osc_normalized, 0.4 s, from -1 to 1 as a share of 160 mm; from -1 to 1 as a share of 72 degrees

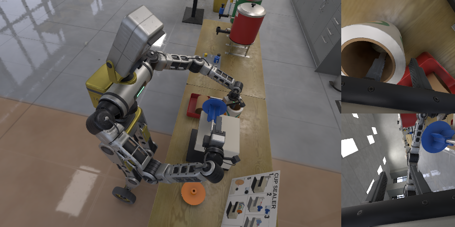R 480 -52 494, -14 99 0, 0 0 -100, 46. L 539 417 105, 0 0 -100, -79 -62 0, 46. Base. Camera 449 -582 1134, -19 61 -77, 93 36 5

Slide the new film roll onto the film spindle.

[0.000, 0.000, 0.000, 0.000, 0.000, 0.000, 0.16, 0.000, 0.000, 0.000, 0.000, 0.000, 0.000, 1.00, 0.000, 0.000, 0.000]
